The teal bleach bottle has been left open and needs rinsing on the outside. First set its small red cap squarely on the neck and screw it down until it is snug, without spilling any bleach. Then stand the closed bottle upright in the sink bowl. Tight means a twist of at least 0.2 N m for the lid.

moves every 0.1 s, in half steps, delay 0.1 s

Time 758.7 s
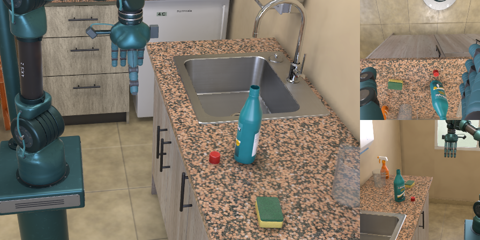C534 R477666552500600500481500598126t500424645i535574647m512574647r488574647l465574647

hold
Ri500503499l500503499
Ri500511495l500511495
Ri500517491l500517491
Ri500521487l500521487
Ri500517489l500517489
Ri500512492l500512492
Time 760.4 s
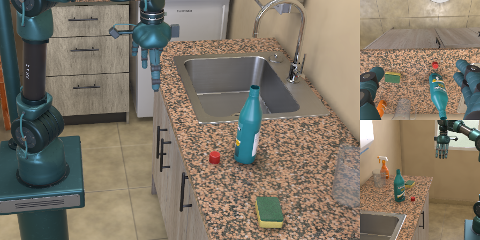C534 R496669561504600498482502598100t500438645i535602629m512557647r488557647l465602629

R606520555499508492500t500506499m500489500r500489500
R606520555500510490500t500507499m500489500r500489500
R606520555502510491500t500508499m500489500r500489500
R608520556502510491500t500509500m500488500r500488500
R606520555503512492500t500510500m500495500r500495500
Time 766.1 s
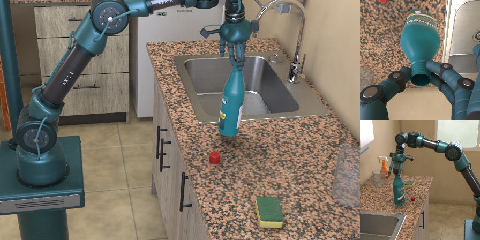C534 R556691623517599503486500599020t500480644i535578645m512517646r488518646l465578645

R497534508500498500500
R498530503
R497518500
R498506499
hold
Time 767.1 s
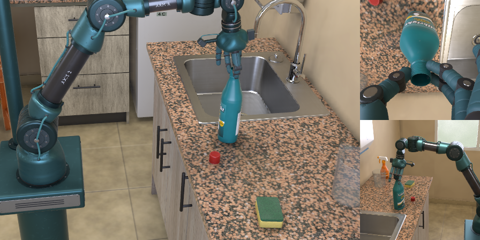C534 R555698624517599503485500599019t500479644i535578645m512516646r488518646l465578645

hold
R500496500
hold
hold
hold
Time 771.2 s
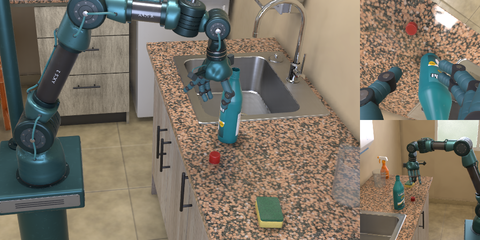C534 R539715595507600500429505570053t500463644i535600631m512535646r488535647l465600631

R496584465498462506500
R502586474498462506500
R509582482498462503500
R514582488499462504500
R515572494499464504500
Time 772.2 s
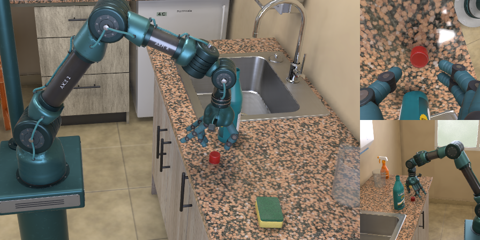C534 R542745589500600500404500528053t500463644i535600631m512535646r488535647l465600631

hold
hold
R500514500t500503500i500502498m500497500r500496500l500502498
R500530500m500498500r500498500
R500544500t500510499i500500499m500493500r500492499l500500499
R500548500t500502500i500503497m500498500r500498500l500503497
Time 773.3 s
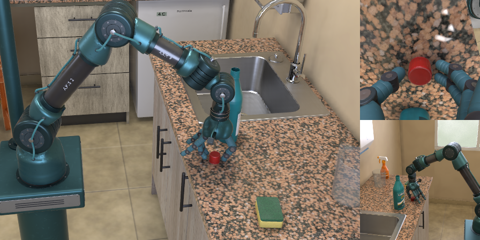C534 R543757589500600500404500528044t500468644i535596634m512530647r488530646l465596634

Rt500503500m500496499r500497500
Rt500507500m500492499r500493500
Rt500510500m500490499r500490500
Rt500511500m500489500r500489500
Rt500502500m500499500r500499500
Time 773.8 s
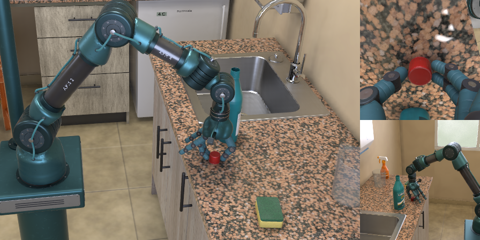C534 R542757589500600500404500528030t500474644i535602629m512522646r488522647l465602629

Rt500509497i500498502m500493498r500494498l500498502
Rt500517493i500495504m500487495r500487495l500495504
Rt500521492i500492507m500483494r500483494l500492507
Rt500520492
Rt500521492i500494505m500482494r500483494l500494505
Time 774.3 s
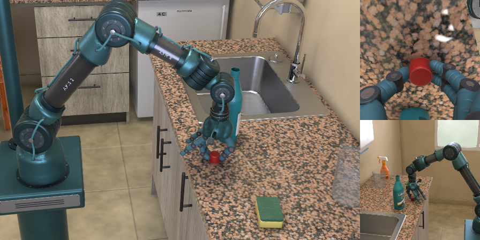C534 R542757589500600500404500528026t500476643i535596635m512521646r488521646l465596635

Ri500494505l500494505
hold
hold
R500482497i500497502l500497502
R499458494500502500500
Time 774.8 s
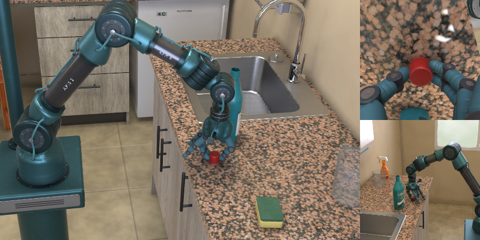C534 R542756589500600500404500528026t500477643i535590639m512521646r488521646l465590639

R497426490
R496406489500502500500
R495388486500502500500
R495382486500504500500
R497378488
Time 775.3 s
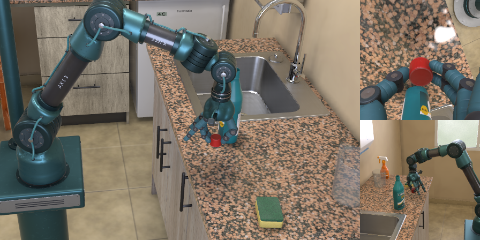C534 R541732586501600500405501530026t500477643i535588640m512521646r488521646l465588640

R499378492
R501380498
R504380508
R509384524500496503500
R517392540499492502500
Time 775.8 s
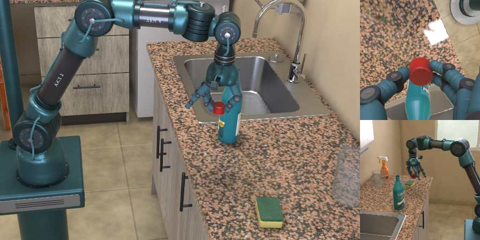C534 R542702587500600500405500530026t500477643i535588640m512521646r488521646l465588640

R526410559500486500500
R532426577500484500500
R538452596502482501500
R542474604500480500500
R544494608500480500500
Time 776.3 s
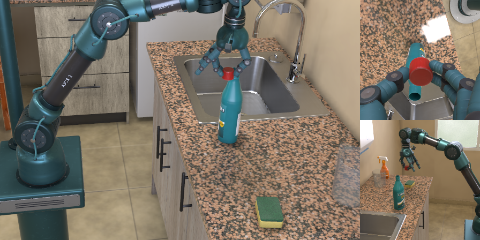C534 R549685606500600500401500517026t500477643i535588640m512521646r488521646l465588640

R540506597500482500500
R531512576502486501500
R518508549502490501500
R511506526
hold
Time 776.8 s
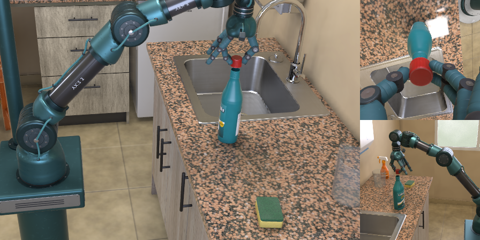C534 R556686622500600500400500507026t500477643i535588640m512521646r488521646l465588640

hold
hold
R500500500
R499504502
R498508503
R499512504
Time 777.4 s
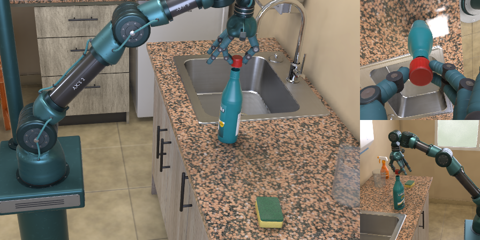C534 R556687622500600500400500507026t500477643i535588640m512521646r488521646l465588640

R500512503
R500512503
R499510502
R500512500
R498512499
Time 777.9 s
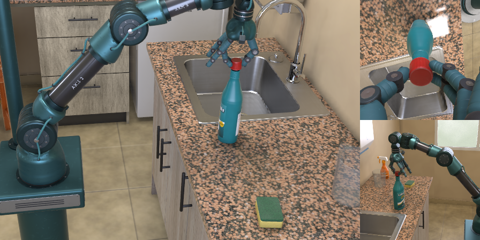C534 R556690623500600500400500507026t500477643i535588640m512521646r488521646l465588640

R500512500
R500510500
R500512500
R500512500
R500512500
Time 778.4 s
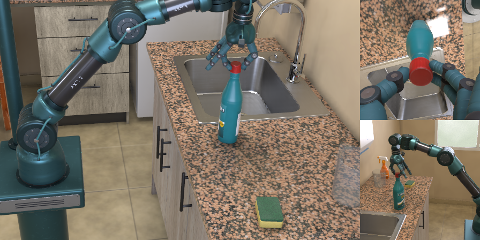C534 R556693623500600500400500507026t500477643i535588640m512521646r488521646l465588640

R500512500
R500512500
R500512500
hold
hold
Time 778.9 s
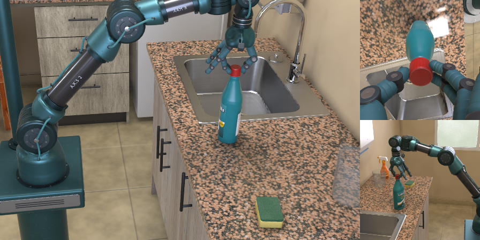C534 R556696623500600500400500507026t500477643i535588640m512521646r488521646l465588640

hold
R500502500498514499500
R500508500498542499500
R500510500500566500500
R500512500500576500500
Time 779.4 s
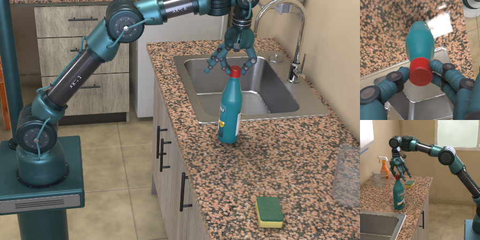C534 R556697623500600500405500530026t500476643i535588640m512520646r488521646l465588640

R500512500500578500500
R500512500500580500500
R502510501500580500500
R502510501500580500500
R502510501500578500500
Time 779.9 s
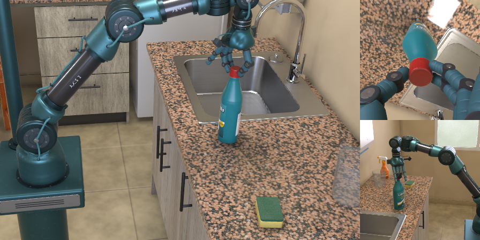C534 R556697623500600500445500583026t500476643i535588640m512520646r488521646l465588640

R500510500499578502500
R500510500499578502500
R502510501500580500500
R502510501500580500500
R502510501499580502500
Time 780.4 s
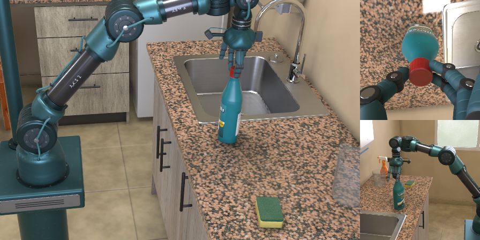C534 R556697623500600501508499600026t500476643i535588640m512520646r488521646l465588640

R500510500499580502500
R502510501500580500500
R503510500500578500500
R503510500499578502500
R501512498499580502500
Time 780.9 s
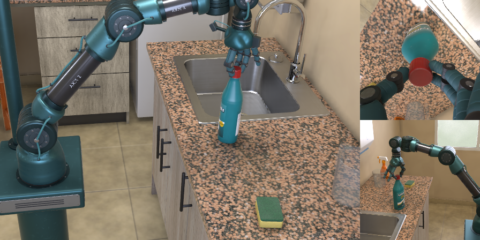C534 R556697623500600500569499572026t500476643i535588640m512520646r488521646l465588640

R500512500499580502500
R500510500499580502500
R500510500499578502500
R501510498500580500500
R501510498500580500500
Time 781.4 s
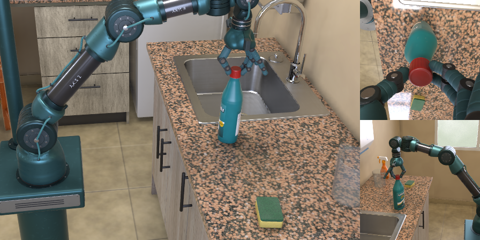C534 R556697623501600500599499513026t500476643i535588640m512520646r488521646l465588640

R501510498499580502500
R500510500499578502500
R501510498499578502500
R500510500500580500500
R501510498502580501500
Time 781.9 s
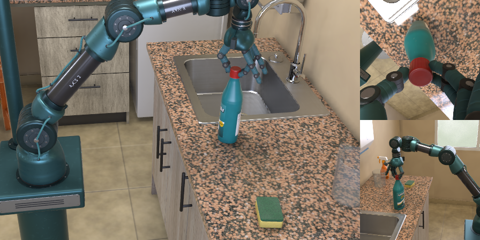C534 R556697623501600500586499449026t500476643i535588640m512520646r488521646l465588640

R500510500500578503500
R501512498500566503500
R501510498499538502500
hold
hold
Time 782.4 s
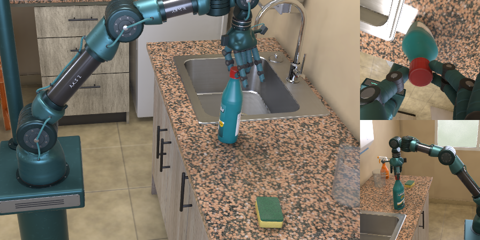C534 R556697623501600500556500417026t500476643i535588640m512520646r488521646l465588640

hold
R498512499500506500500
R498516499500518500500
R500520497500528503500
R501520498500534503500
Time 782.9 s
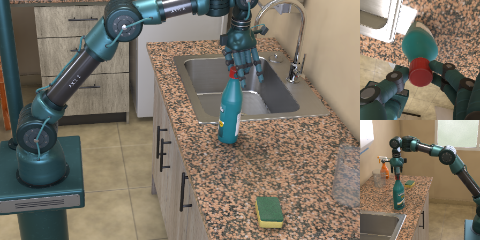C534 R556697623501600500547500412026t500476643i535588640m512520646r488521645l465588640

R503520500500536503500
R500520500499536502500
R500522500499534502500
R501522498499534502500
R501522498502534501500
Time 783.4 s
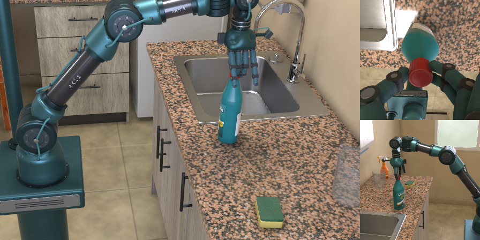C534 R556698623501600500520499402026t500476643i535588640m512520645r488521645l465588640

R501520498502536501500
R500520500500536503500
R502522501500536503500
R502522501499532502500
R502522501499524502500
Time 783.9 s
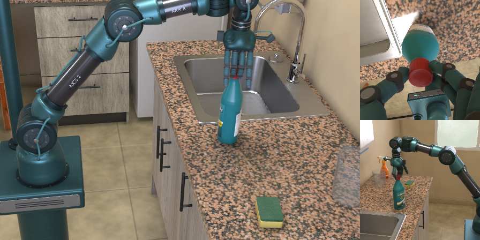C534 R556698623501600500491500400026t500477643i535588640m512520645r488521645l465588640

R502520501499516502500
R502522501500514503500
R500500500500500500500
hold
hold
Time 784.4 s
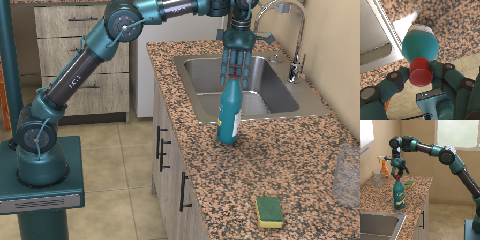C534 R556697623501600499486500401026t500476643i535588640m512520646r488521646l465588640

hold
hold
R501490498
R502476501502500501500
R500464510502498501500
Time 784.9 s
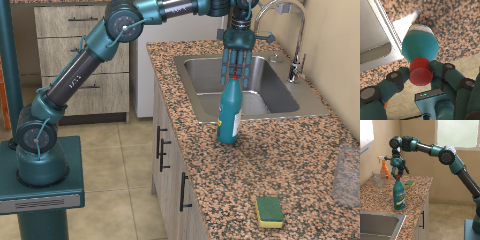C534 R556696623500600500486500401026t500476643i535588640m512520646r488521646l465588640

R497458520502496501500
R497468538500492500500
R494472558501490498500
R492480581501486496500
R490486597501482496500
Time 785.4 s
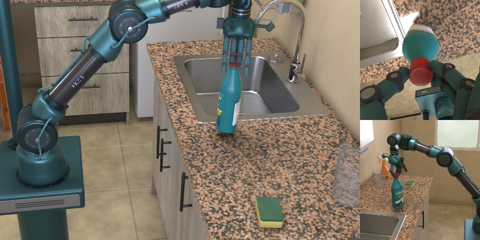C534 R555690634501600500492500400026t500476643i535588640m512520646r488521646l465588640

R492494607501480496500
R491496608502480497500
R492496604504482495500
R492496594504484495500
R492502577502488497500
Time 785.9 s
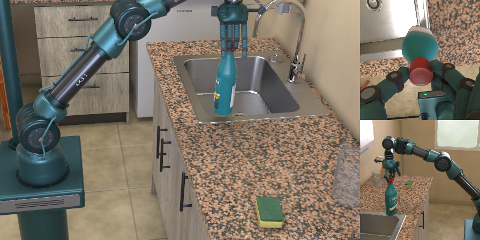C534 R553689660505600502509501400026t500476643i535588640m512521646r488521646l465588640

R496512562501490498500
R498528549501492498500
R502546541500494500500
R503568530500496503500
R508584523
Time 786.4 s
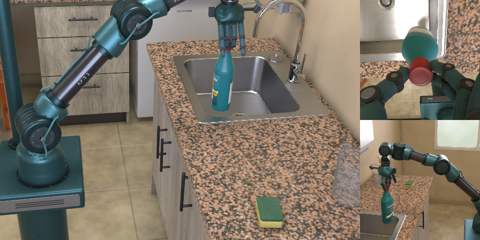C534 R553699672505600502515502401026t500477643i535588640m512521646r488521646l465588640

R505574514499498502500
R505550506
R503534502499500502500
R503534502
R503534502
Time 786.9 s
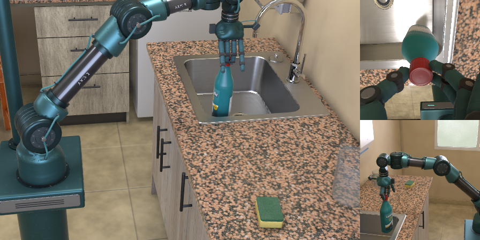C534 R554715674503600501516501401026t500477643i535588640m512521646r488521646l465588640

R503540502502500501500
R505558504500500503500
R505574504499500504500
R504570505
R504556501499500502500
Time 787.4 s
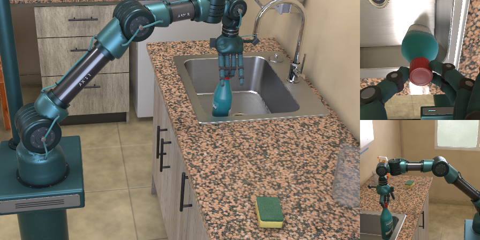C534 R556730675501600501516501401026t500477643i535588640m512521646r488521646l465588640

R502538501
R500524500499500502500
R498508499
hold
hold
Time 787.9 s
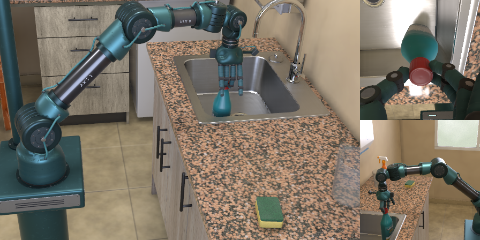C534 R556737675500600500516500401026t500477643i535588640m512521646r488521646l465588640

hold
hold
hold
R500496500
R500500500
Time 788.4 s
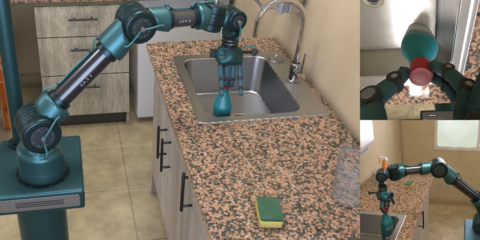C534 R556737675500600500516500401026t500477643i535588640m512521646r488521646l465588640

R500504500
R500506500
R500506500
R500506500
R500508500
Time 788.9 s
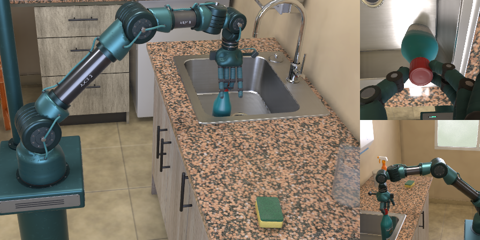C534 R556739675500600500516500401026t500477643i535588640m512520646r488521646l465588640

R498508499
R500494500
R500494500
hold
hold
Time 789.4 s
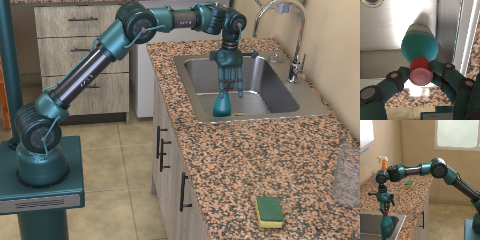C534 R556739675500600500516500401026t500476643i535588640m512520646r488521646l465588640

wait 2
R498498506
R497506510t500516495i500499501m500486495r500487496l500499501
Rt500505499i500499500m500495499r500495499l500499500
Rt500499500i500500499m500501500r500501500l500499500
Rl500500499
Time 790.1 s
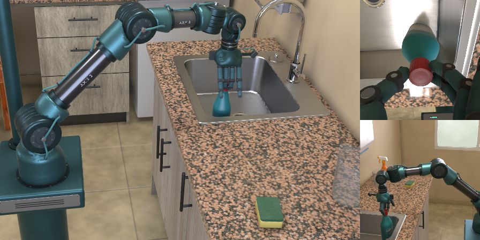C534 R555740677500600500516500401028t500475644i535585642m512521646r488522646l465585642

Rt500499500i500504497m500501500r500501500l500504497
Ri500505497l500505497
Rt500497500i500505497m500502500r500503500
Rt500494500i500508495m500507500r500506500l500508495
Rt500493500i500511492m500508500r500507500l500512491
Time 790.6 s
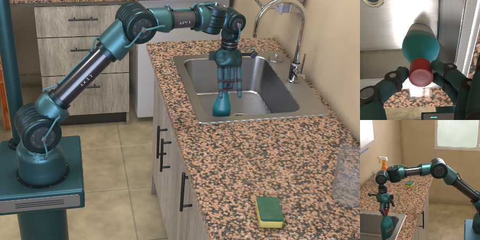C534 R555740677500600500516500401034t500473644i535588640m512525646r488526646l465588641

Rt500496500m500505500r500505500l500510493
R500496500i500506496m500501500r500501500l500506495
R500484500500498500500t500496500i500504497m500503500r500503500l500504497
R500466500t500493500i500504496m500506500r500506500l500506495
R500442500t500492500i500506495m500507500r500507500l500506494
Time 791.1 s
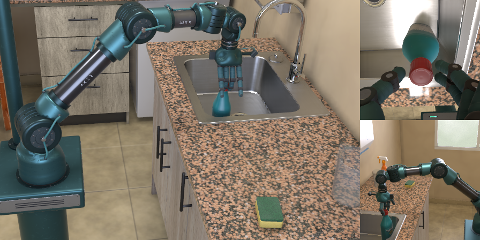C534 R555737677500600500516500401046t500467644i535598633m512531647r488532646l465598633

R496424499
R485414494m500503500l500503497
R472418487i500503497
R458426479
R454442475
